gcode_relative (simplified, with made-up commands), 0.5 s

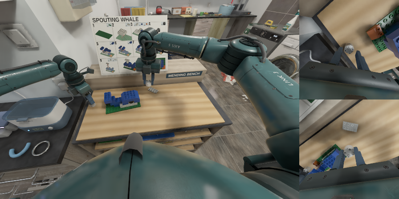R 533 -61 128, 0 0 -100, -30 -95 0, 30. L 510 268 57, 0 0 -100, -71 -71 0, 41. Base. Head -7 48. Camera 107 -10 464, 66 -9 -74, -13 -99 0

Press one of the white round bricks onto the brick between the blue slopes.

T1 G91 G1 X-25.6 Y85.6 Z-1.7 A-0.1 B0.2 C2.6 S0.2
